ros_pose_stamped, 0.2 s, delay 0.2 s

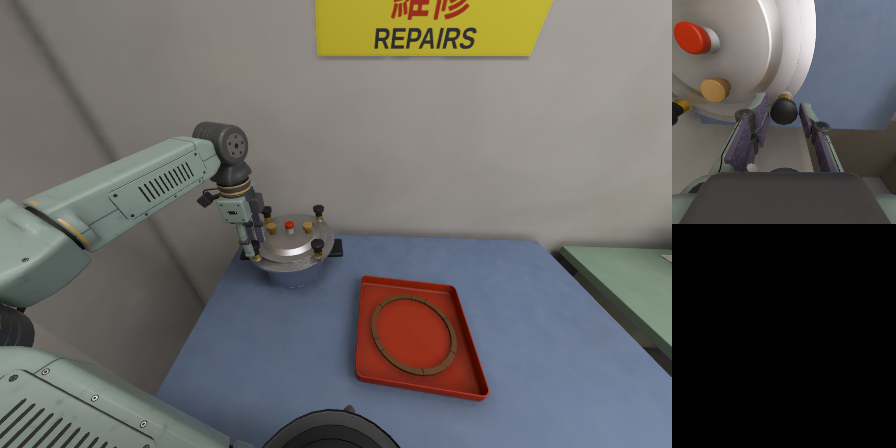R 664 185 182, 0 0 -100, -100 6 0, 40. Base. Camera 243 -4 560, 79 -4 -61, -5 -100 0
pose: {position: {x: 0.6643, y: 0.1847, z: 0.1816}, orientation: {x: 0.687, y: -0.727, z: 0.000, w: 0.000}}
gripper: {position: 0.0400}
base: {forward: 0.0000, left: 0.0000, turn_left: 0.000}

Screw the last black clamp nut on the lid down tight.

pose: {position: {x: 0.6637, y: 0.1848, z: 0.1821}, orientation: {x: 0.730, y: -0.683, z: 0.000, w: 0.000}}
gripper: {position: 0.0221}
base: {forward: -0.0001, left: 0.0000, turn_left: 0.000}
